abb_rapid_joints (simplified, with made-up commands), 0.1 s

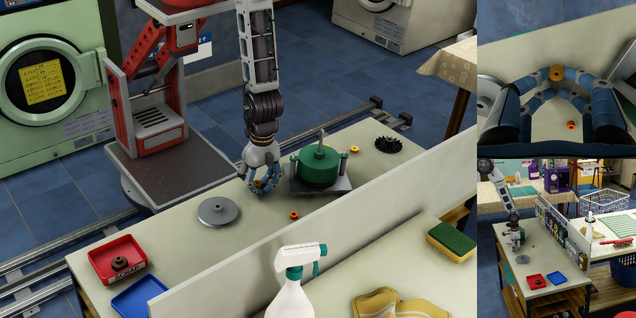R joints 13 72 91 -1 17 -92, 729 -124 16, 0 0 -100, 18 98 0, 21, tips 18 -18 146, 18 19 146, -18 9 144, -18 -9 144. Torso joints 565. Base. Camera 1548 -766 911, -65 45 -61, 57 82 0
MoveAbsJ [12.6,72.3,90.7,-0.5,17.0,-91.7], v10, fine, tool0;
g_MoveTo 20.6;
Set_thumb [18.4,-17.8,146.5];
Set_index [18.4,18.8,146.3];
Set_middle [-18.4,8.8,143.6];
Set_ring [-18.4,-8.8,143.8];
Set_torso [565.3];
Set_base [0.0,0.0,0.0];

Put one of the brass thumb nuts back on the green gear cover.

MoveAbsJ [12.6,71.4,91.3,-0.5,17.3,-91.7], v40, fine, tool0;
g_MoveTo 5.6;
Set_thumb [18.4,-10.9,144.1];
Set_index [18.4,9.3,143.2];
Set_middle [-18.4,8.3,143.4];
Set_ring [-18.4,-8.8,143.5];
